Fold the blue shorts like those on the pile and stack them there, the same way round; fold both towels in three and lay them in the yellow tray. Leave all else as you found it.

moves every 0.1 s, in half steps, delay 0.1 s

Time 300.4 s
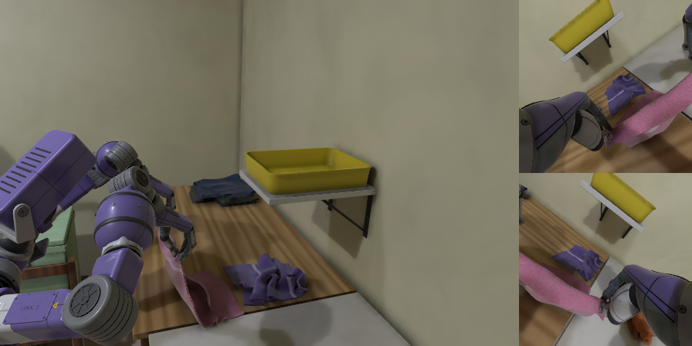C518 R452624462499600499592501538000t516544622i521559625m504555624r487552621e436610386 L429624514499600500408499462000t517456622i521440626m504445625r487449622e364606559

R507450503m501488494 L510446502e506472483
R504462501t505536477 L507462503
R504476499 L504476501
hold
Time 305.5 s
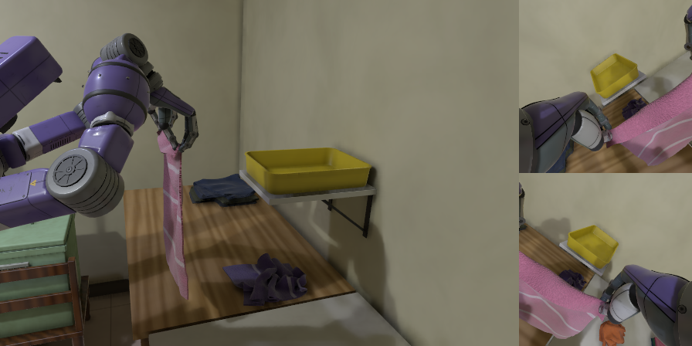C518 R453556462499600500593501537000t516544622i521559626m504555624r487551621e429558397 L432556515500600500407500463000t517456622i521440626m504445625r487449622e370557546

hold
hold
hold
hold
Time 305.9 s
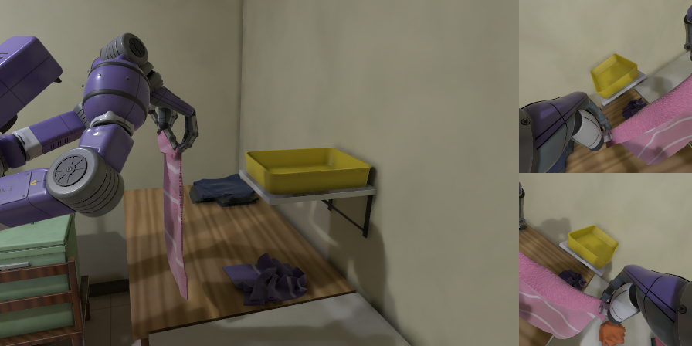C518 R453556462499600500593501537000t516544622i521559626m504555624r487551621e429558397 L432556515500600500407500463000t517456622i521440626m504445625r487449622e370557546

hold
hold
hold
hold
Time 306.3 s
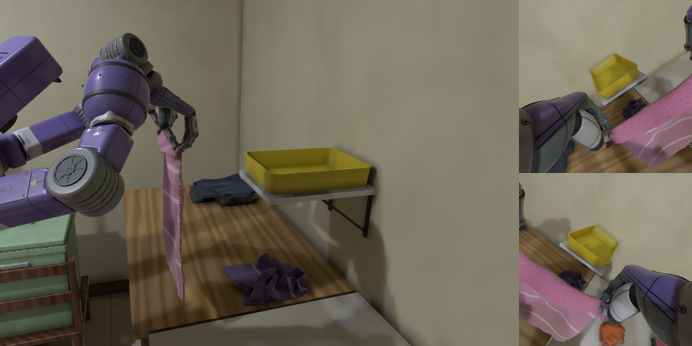C518 R453556462499600500593501537000t516544622i521559626m504555624r487551621e429558397 L432556515500600500407500463000t517456622i521440626m504445625r487449622e370557546

hold
hold
hold
hold
